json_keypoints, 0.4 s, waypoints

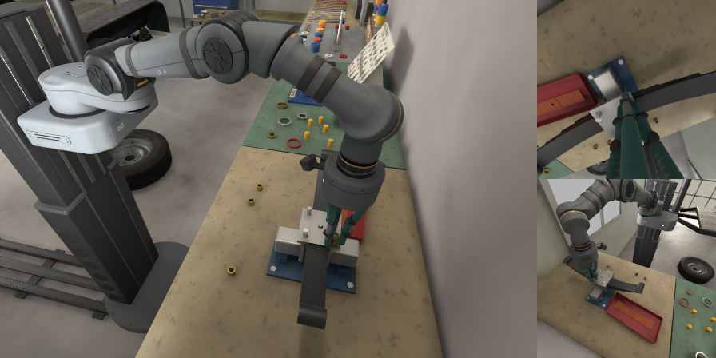R 702 -145 161, -1 0 -100, 29 -96 0, 18. Base. Camera 633 -539 669, -14 72 -68, 98 21 2
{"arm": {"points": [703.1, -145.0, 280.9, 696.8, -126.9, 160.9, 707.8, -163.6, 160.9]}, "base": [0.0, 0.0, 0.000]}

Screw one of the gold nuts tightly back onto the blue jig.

{"arm": {"points": [703.2, -144.9, 280.8, 712.1, -131.3, 160.6, 692.5, -159.3, 160.9]}}
